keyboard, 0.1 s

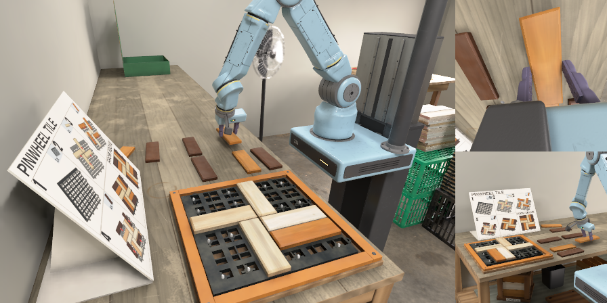R -19 400 975, -10 95 30, 93 -1 36, 45. Base. Camera 1304, 0 44 90, 100 0 0

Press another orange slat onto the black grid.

> r13 s16 q4 x9
